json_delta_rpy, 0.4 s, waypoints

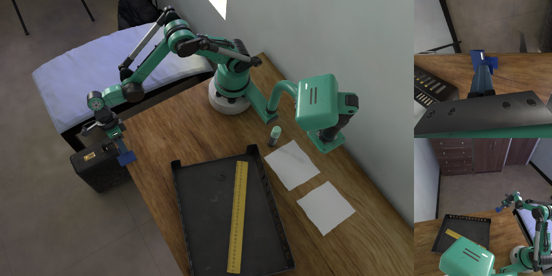R 382 7 31, -2 43 -90, 3 -90 -43, 0. Camera 371 471 938, -22 -37 -91, -86 51 0

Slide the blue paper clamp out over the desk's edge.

{"arm": {"position": {"x": 4.5, "y": -0.8, "z": 1.9}, "rotation": {"roll": -0.1, "pitch": -0.2, "yaw": -0.1}}}
